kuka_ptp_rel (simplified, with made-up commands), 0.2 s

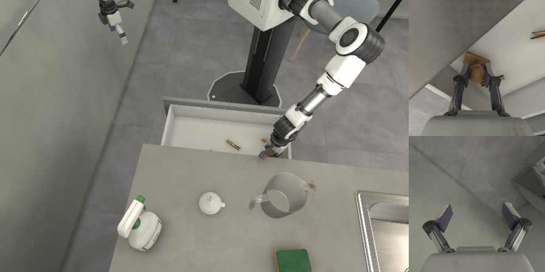R joints 125 0 68 0 -57 0, 679 -248 377, 0 0 -100, 0 100 0, 96. L joints 128 54 96 -60 -34 11, 465 553 198, 2 0 -100, 5 -100 0, 28. Torso joints 662. Camera 959 728 1159, -30 -38 -88, -79 62 0

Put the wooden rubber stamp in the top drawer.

R: PTP_REL {A1 -0.04, A2 -0.04, A3 -0.09, A4 0.01, A5 -0.06, A6 0.02}
L: PTP_REL {A1 -0.12, A2 0.00, A3 -0.05, A4 0.06, A5 0.08, A6 -0.07}
L: GRIP(0.0)
